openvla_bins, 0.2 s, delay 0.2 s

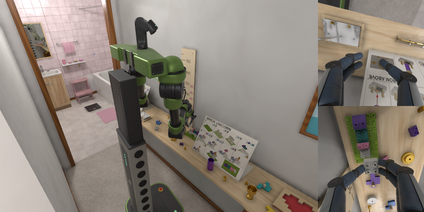R 269 166 1621, 2 90 44, -79 28 -54, 25, tips 0 -20 144, 12 22 147, -12 22 147. L -228 -74 2001, 5 88 47, -70 -31 65, 37, tips 0 28 146, 12 -27 147, -12 -27 146. Base. Camera 1893, -5 -88 -47

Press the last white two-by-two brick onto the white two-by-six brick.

128 129 129 128 128 128 21 128 128 128 128 128 128 128 128 128 128 128 128 128 128 128 76 128 128 128 128 128 128 128 128 128 128 128 128
